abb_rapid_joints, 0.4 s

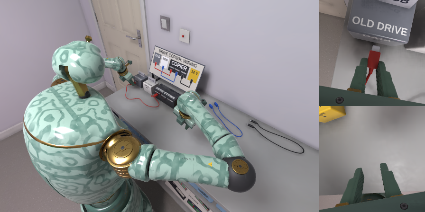R joints 107 61 -88 132 116 -92 100, 437 -192 139, 19 22 -96, 1 -97 -22, 30. L joints 97 73 -95 111 92 -76 64, 531 379 53, 36 0 -93, 0 -100 0, 17. Torso joints 232. Base. Camera -1 -527 779, 48 55 -68, 72 -69 -5
T_ROB_R: MoveAbsJ [107.0,61.0,-88.5,131.6,116.2,-91.7,99.5], vmax, fine, tool0;
T_ROB_R: g_MoveTo 29.8;
T_ROB_L: MoveAbsJ [96.8,73.4,-94.7,111.3,91.7,-76.5,64.2], vmax, fine, tool0;
T_ROB_L: g_MoveTo 16.8;
Set_torso [231.9];
Set_base [0.0,0.0,0.0];

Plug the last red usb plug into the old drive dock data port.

T_ROB_L: MoveAbsJ [96.6,72.3,-94.5,109.2,91.9,-76.0,63.0], vmax, fine, tool0;
T_ROB_L: g_MoveTo 0.0;
Set_base [-0.1,0.0,0.0];
